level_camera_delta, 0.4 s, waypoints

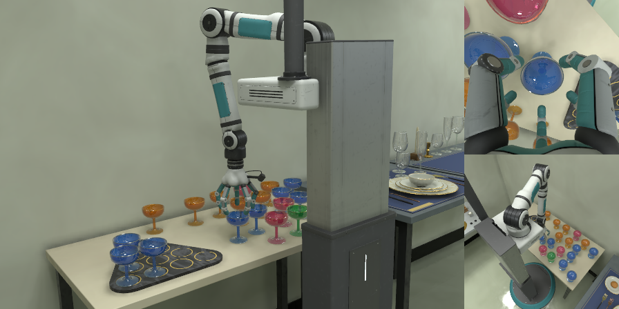R -1 530 1626, 0 100 0, -96 0 -27, 100, tips 0 -58 146, 55 -18 146, 34 47 146, -34 47 146, -56 -18 146. Base. Camera 1398, -1 20 98, 100 3 0

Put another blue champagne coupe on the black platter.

R501536498500499499488t500506500i493503500m496494500r505493500l507503500 B501500500
